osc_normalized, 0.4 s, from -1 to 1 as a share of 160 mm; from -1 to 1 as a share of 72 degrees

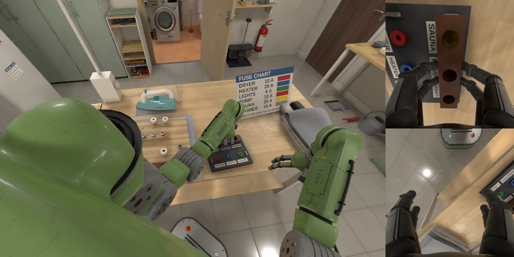R 511 -137 159, 0 0 -100, 0 100 0, 126, tips 18 -74 147, 18 74 147, -18 74 147, -18 -74 147. L 569 184 36, 0 -1 -100, 64 77 0, 38, tips 19 26 145, 18 -27 146, -18 -27 146, -18 26 146. Base. Head 37 53. Camera 95 46 763, 48 37 -80, 60 -80 0

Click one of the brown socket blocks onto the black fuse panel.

[0.000, 0.000, 0.000, 0.000, 0.000, 0.000, -1.00, 0.000, 0.000, 0.000, 0.000, 0.000, 0.000, 0.000, 0.000, 0.000, 0.000, 0.000, 0.000, 0.000, 0.000, -0.002, 0.000, 0.000, 0.000, 0.27, 0.000, 0.052, 0.005, 0.000, -0.052, 0.007, 0.000, -0.055, 0.007, 0.000, 0.055, 0.007, 0.000, 0.000, 0.000, 0.000, 0.000]
